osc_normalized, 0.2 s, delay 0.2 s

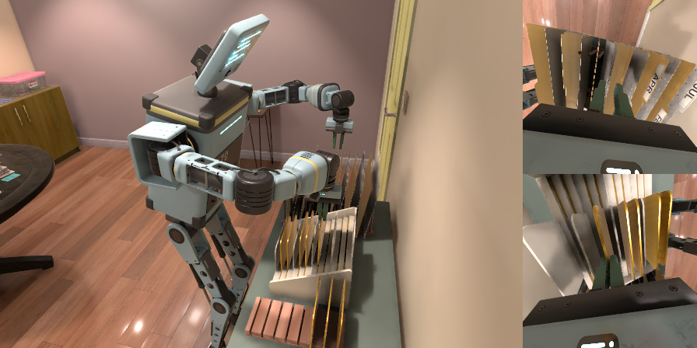R 469 -58 976, 0 0 -100, -99 -10 0, 4. L 437 373 1045, -4 0 -100, 100 9 -4, 17. Base. Camera 647 -995 1686, -34 80 -49, 93 36 -5

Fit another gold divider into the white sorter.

[-0.001, -0.001, -0.031, 0.000, 0.000, 0.000, 1.00, 0.000, 0.000, 0.000, 0.000, 0.000, 0.000, 0.70, 0.000, 0.000, 0.000]
